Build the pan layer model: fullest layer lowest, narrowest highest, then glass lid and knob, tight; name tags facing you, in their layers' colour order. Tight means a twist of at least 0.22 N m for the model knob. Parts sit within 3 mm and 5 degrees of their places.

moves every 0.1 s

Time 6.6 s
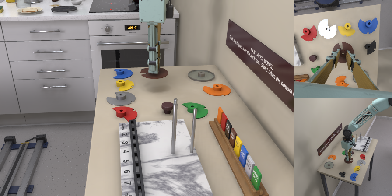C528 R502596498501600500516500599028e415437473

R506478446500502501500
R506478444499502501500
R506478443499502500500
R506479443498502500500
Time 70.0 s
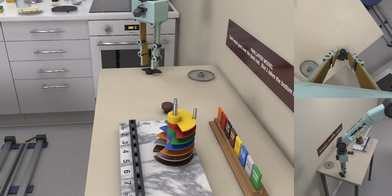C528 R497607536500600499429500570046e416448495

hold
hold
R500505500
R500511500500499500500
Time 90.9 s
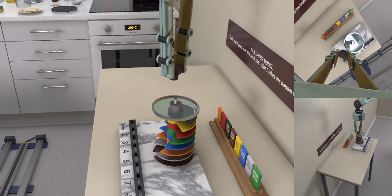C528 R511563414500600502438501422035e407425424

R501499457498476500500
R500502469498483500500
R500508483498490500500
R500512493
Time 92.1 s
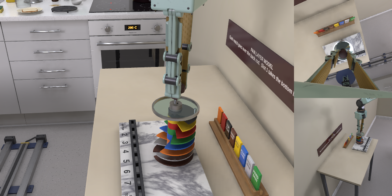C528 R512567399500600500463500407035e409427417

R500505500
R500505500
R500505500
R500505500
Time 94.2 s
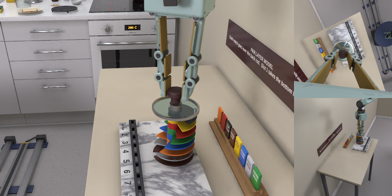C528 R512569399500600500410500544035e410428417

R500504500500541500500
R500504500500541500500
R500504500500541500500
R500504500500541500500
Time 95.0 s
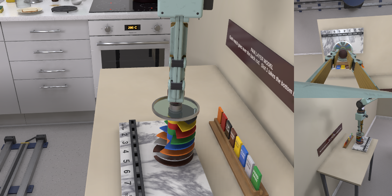C528 R512570399500600500517500599035e410428417

R500504500500541500500
R500504500500541500500
R500504500500541500500
R500504500500541500500
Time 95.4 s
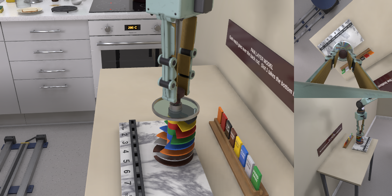C528 R512570399500600499570500571035e410428417

R500504500501541500500
R500504500501540500500
R500504500500540500500
R500504500500541500500
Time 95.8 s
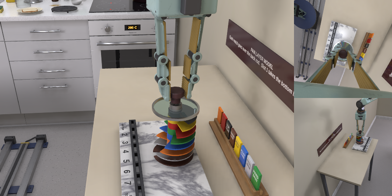C528 R512570399500600500598500519035e410428417

R500504500500541500500
R500504500500541500500
R500504500500541500500
R500504500500541500500
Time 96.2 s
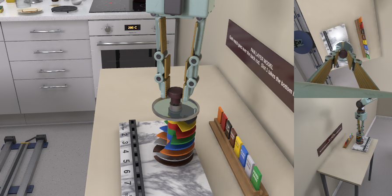C528 R512570399500600500591500459035e410428417

R500504500500541500500
R500504500500541500500
R500504500500540500500
R500504500500541500500
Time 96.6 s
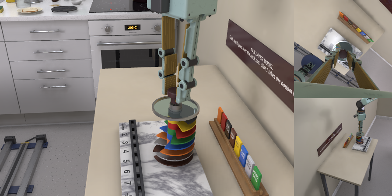C528 R512570399500600500552500415035e410428417

R500504500500541500500
R500504500500537500500
R500504500500531500500
R500504500500521500500
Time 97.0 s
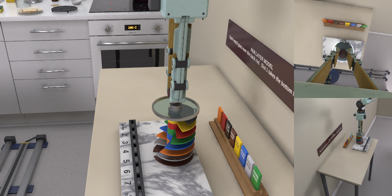C528 R512570399500600500505500400035e410428417

hold
R500504500500502500500
hold
R500500500
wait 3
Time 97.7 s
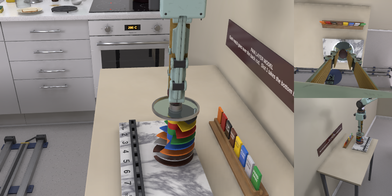C528 R512570399500600500501500400035e410428417

hold
R500500500500500500510
hold
hold
hold
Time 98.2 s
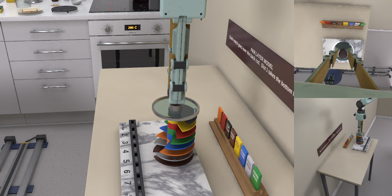C528 R512570399500600500501500400045e410428417

R500501500500495500500
R500503500500485500500
R500503500500475500500
R500502500500466500500
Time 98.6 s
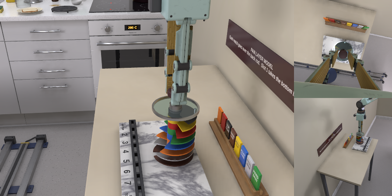C528 R512571399500600500521500402045e410429417

R500500500500461500500
R500500500500460500500
R500500500500460500500
R500500500500460500500
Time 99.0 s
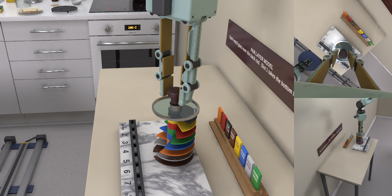C528 R512571399500600500567500426045e410429417

R500500500500459500500
R500500500500460500500
R500500500500460500500
R500500500500460500500
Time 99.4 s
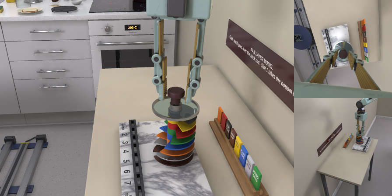C528 R512571399500600500599500485045e410429417

R500500500500460500500
R500500500500460500500
R500500500500460500500
R500500500500459500500
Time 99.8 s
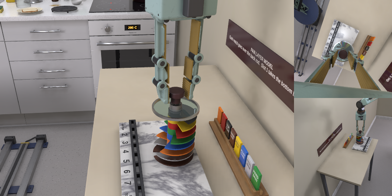C528 R512571399500600500590500544045e410428417

R500500500500460500500
R500500500500460500500
R500500500500460500500
R500500500500460500500
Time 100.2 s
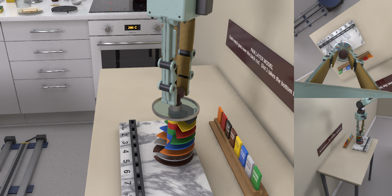C528 R512571399500600500549500587045e410428417

R500500500500460500500
R500500500500460500500
R500500500500460500500
R500500500500460500500
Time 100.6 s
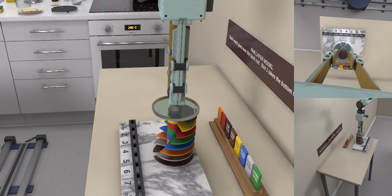C528 R512571399500600500498500600045e410428417

R500500500500460500500
R500500500500460500500
R501500500500460500500
R500500500500459500500
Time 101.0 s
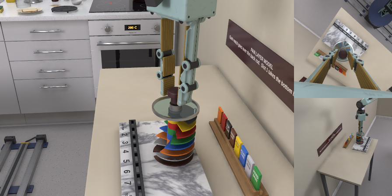C528 R512571399500600500435500576045e410428417

R500500500500460500500
R500500500500460500500
R500500500500460500500
R500500500500460500500
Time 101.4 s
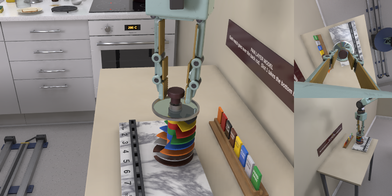C528 R512571399500600500403500525045e410429417

R500500500500460500500
R500500500500459500500
R500500500500460500500
R500500500500460500500
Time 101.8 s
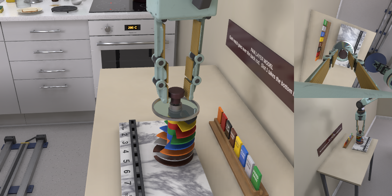C528 R512571399500600500406500466045e410429417

R500500500500460500500
R500500500500460500500
R500500500500461500500
R500500500500466500500
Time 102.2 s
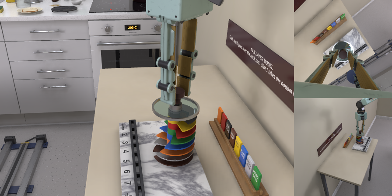C528 R512571399500600500442500419045e410429417

R500500500500473500500
R500500500500484500500
hold
hold
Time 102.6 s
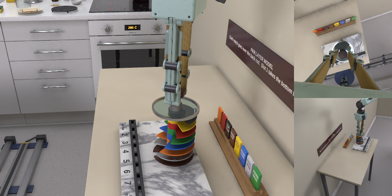C528 R512571399500600500466500406045e410429417

R500500500500501500480
hold
hold
hold
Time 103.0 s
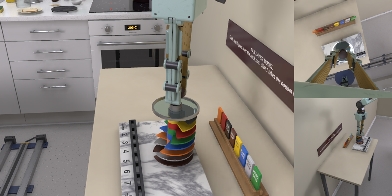C528 R512571399500600500465500406036e411429417

hold
hold
R500500500500502500500
R500500500500511500500
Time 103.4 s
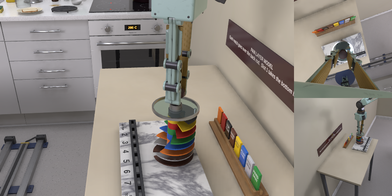C528 R512571399500600500462500407035e411429417

R500500500500522500500
R500500500500531499500
R500500500500537499500
R500500500500540500500
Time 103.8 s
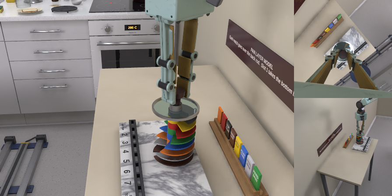C528 R512571399500600500428500430035e410429417

R500500500500540500500
R500500500500540500500
R500500500500541500500
R500500500500541500500
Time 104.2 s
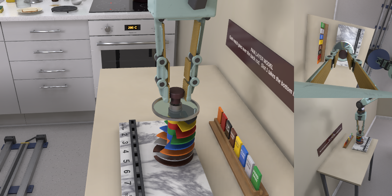C528 R512571399500600500400500492035e410429417

R500500500500540500500
R500500500500540500500
R500500500500540499500
R500500500500540500500
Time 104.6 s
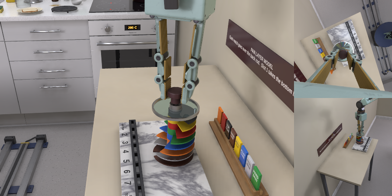C528 R512571399500600500413500550035e410429417

R500500500500540500500
R500500500500540499500
R500500500500540500500
R500500500500540500500
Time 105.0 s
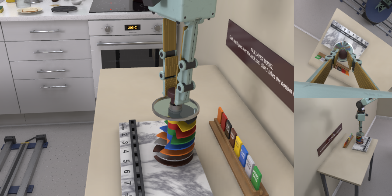C528 R512571399500600500451500587035e411429417

R500500500500540500500
R500500500500541500500
R500500500500540500500
R500500500500540500500
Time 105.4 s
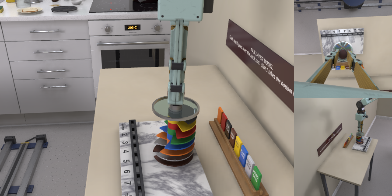C528 R512571399500600500516500599035e410429417

R500500500500541500500
R500500500499541500500
R500500499500540500500
R500500499500540500500
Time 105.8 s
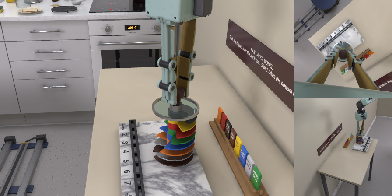C528 R512571399500600500570500572035e410428417

R500500499499540500500
R500500500500540500500
R500500500500540500500
R500500499500540500500
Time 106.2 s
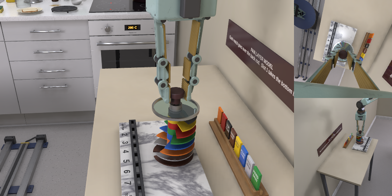C528 R512571399500600500598500519035e410428417

R500500499500540500500
R500500499500541500500
R500500499500541500500
R500500499500540500500
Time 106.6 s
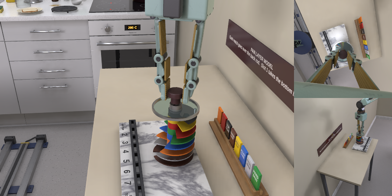C528 R512571399500600500591500459035e410428417

R500500499500540500500
R500500499500540500500
R500500499500540500500
R500500499500541500500
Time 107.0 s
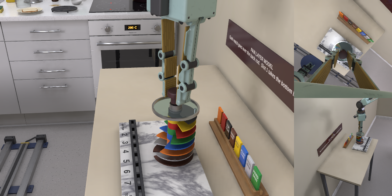C528 R512571399500600500558500419035e410428417

R500500499500540500500
R500500499500536500500
R500500499500531500500
R500500499500521500500
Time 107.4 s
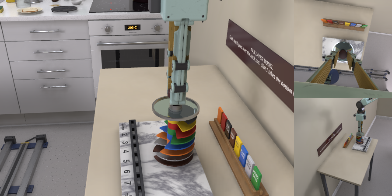C528 R512571399500600500504500400035e410429417

hold
hold
R500500500500500500510
hold
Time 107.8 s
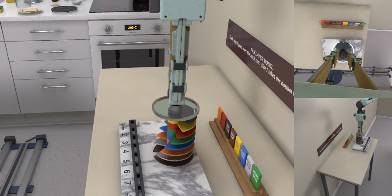C528 R512571399500600500500500400035e410429417

hold
hold
hold
R500500500500493500500
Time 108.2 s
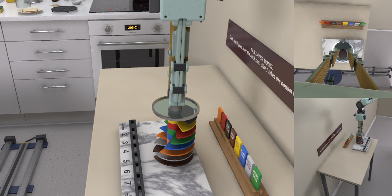C528 R512571399500600500501500400045e410429417

R500500500500482500500
R500500500500472500500
R500500500500464500500
R500500500500460500500
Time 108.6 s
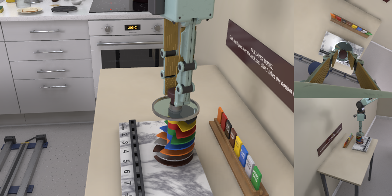C528 R512571399500600500545500411045e410429417

R500500500500460500500
R500500500500460500500
R500500500500460500500
R500500500500460501500
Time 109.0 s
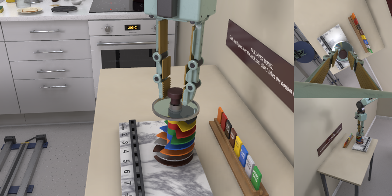C528 R512571399500600500588500452045e410428417

R500500500500460501500
R500500500500460500500
R499500500500460500500
R500500500500460500500
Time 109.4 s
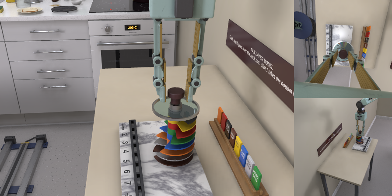C528 R512571399500600500599500511045e410429417

R500501500500460500500
R500500500500460500500
R500499500500460500500
R500500500500460500500
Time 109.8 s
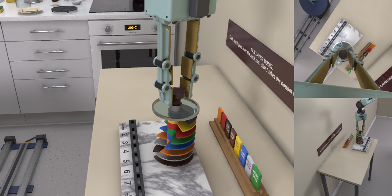C528 R512571399500600500576500565045e410429417

R500500500500460500500
R500500500500460500500
R500500500500460500500
R500500500500460500500
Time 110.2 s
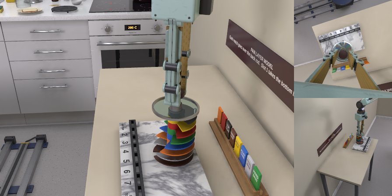C528 R512571399500600500525500597045e410429417

R500500500500460500500
R500500500500460500500
R500500500500460500500
R500500500500460500500
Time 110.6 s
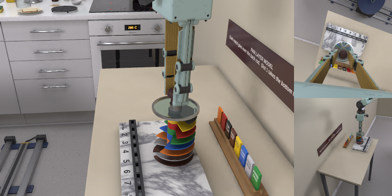C528 R512571399500600500465500594045e410429417

R500500500500460500500
R500500500500460500500
R500500500500460500500
R500500500500460500500
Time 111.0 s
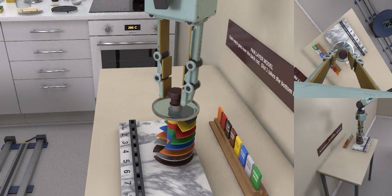C528 R512571399500600500418500557045e410429417

R500500500500460500500
R500500500500460500500
R500500500500460500500
R500500500500460500500
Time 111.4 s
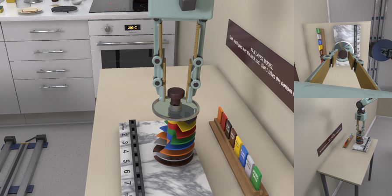C528 R512571399500600500400500500045e410429417

R500500500500459500500
R500500500500460500500
R500500500500460500500
R500500500500460500500
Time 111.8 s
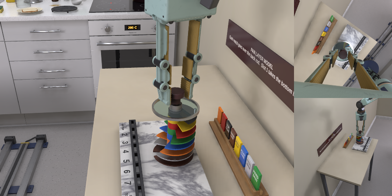C528 R512571399500600500414500449045e411429417

R500500500500460500500
R500500500500462500500
R500500500500467500500
R500500500500475500500
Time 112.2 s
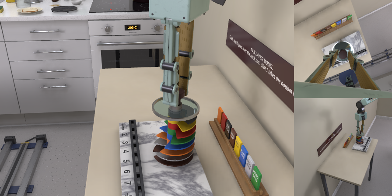C528 R512571399500600500458500409045e411429417

R500500500500487500500
hold
hold
R500500500500500500481
hold
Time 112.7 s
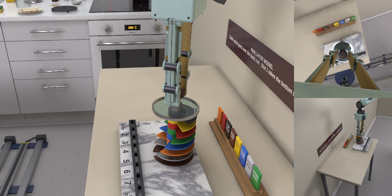C528 R512571399500600500465500406045e411429417

hold
hold
hold
hold
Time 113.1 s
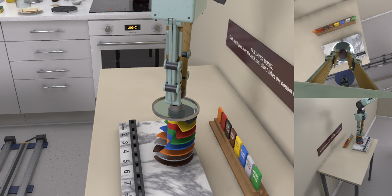C528 R512571399500600500465500406035e411429417

R500500500500504500500
R500500500500513500500
R500500500500524500500
R500500500500533500500
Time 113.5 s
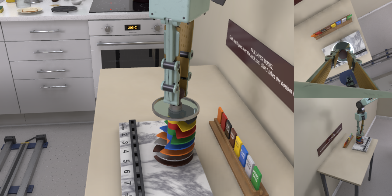C528 R512571399500600500448500415035e411429417

R500500500500538500500
R500500500500540500500
R500500500500540500500
R500500500500540500500
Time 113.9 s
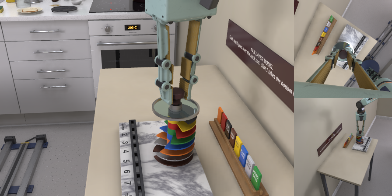C528 R512571399500600500413500451035e411429417

R500500500500540500500
R500500500500541500500
R500500500500540500500
R500500500500540500500
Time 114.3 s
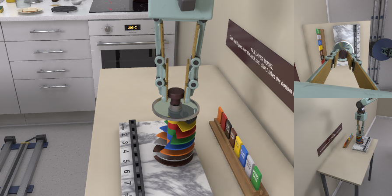C528 R512571399500600500401500517035e411429417

R500500500500540500500
R500500500500540500500
R500500500500540500500
R500500500500541500500
